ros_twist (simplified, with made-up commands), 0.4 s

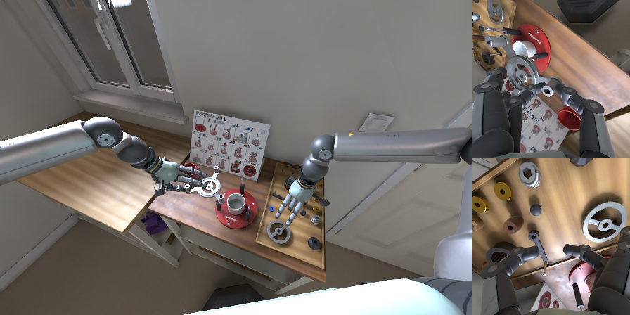R 433 -297 83, 1 1 -100, -66 75 0, 35, tips 0 -27 129, 23 103 129, 0 25 131, -23 102 129. L 499 134 185, 1 -44 -90, -1 90 -44, 13, tips 0 15 144, 23 -78 145, 0 -15 148, -23 -78 145. Base. Camera 136 -11 694, 70 -9 -71, -13 -99 0

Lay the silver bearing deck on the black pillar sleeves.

right_twist: {linear: {x: 0.000, y: -0.001, z: 0.000}, angular: {x: 0.00, y: 0.00, z: 0.00}}
right_gripper: {position: 0.035}
right_thumb: {thumb_x: 0.000, thumb_y: 0.000, thumb_z: 0.000}
right_index: {index_x: 0.000, index_y: 0.000, index_z: 0.000}
right_middle: {middle_x: 0.000, middle_y: 0.000, middle_z: 0.000}
right_ring: {ring_x: 0.000, ring_y: 0.000, ring_z: 0.000}
left_twist: {linear: {x: -0.030, y: -0.198, z: 0.016}, angular: {x: 0.02, y: 0.01, z: -0.05}}
left_gripper: {position: 0.000}
left_thumb: {thumb_x: 0.000, thumb_y: 0.003, thumb_z: 0.000}
left_index: {index_x: 0.000, index_y: 0.000, index_z: 0.000}
left_middle: {middle_x: 0.000, middle_y: 0.005, middle_z: -0.007}
left_ring: {ring_x: 0.000, ring_y: 0.000, ring_z: 0.000}
cmd_vel: {linear: {x: 0.000, y: 0.000}, angular: {z: 0.000}}
